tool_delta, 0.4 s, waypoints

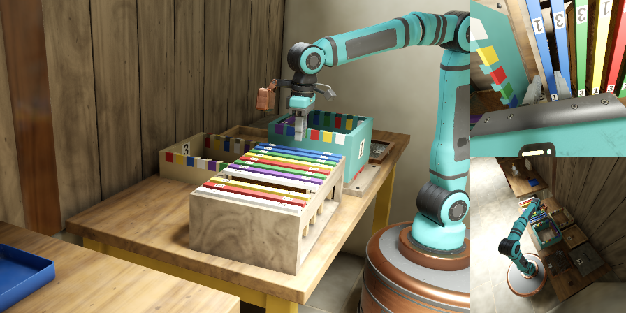R 204 413 1431, 0 100 0, -39 0 -92, 27. Camera 609, 1 32 95, 100 -3 0

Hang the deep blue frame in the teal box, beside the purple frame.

R500501537500500503500
